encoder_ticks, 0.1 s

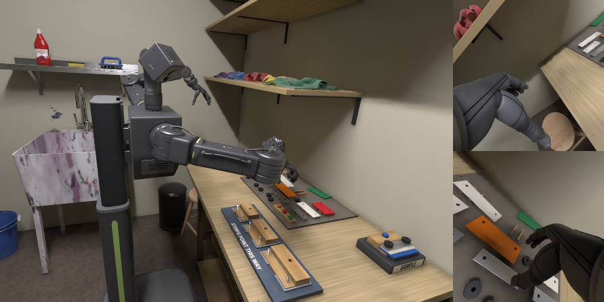R joints 81 35 -88 93 48 -72 70, 612 -124 99, 0 -1 -100, 100 -8 1, 61, tips 12 3 105, 20 76 105, 6 76 105, -8 34 55, -18 33 50. L joints 39 119 -17 110 115 -68 10, 378 449 372, 0 0 -100, -100 0 0, 81, tips 13 10 103, 18 -89 104, 3 -90 105, -11 -90 102, -24 -88 86. Torso joints 673. Base. Camera -57 -939 559, 39 87 -31, 92 -39 6
2974,2444,1044,3111,2592,1226,2840,61,12,3,105,20,76,105,6,76,105,-8,34,55,-18,33,50,2496,3406,1852,3298,3352,1273,2160,81,13,10,103,18,-89,104,3,-90,105,-11,-90,102,-24,-88,86,673,0,0,2048

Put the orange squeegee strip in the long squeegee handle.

2963,2302,1038,2939,2579,1262,2834,61,13,3,105,20,76,105,6,77,105,-8,34,55,-17,33,50,2496,3406,1853,3297,3353,1272,2160,81,13,10,103,18,-89,104,3,-90,105,-11,-90,102,-24,-88,86,673,0,0,2048
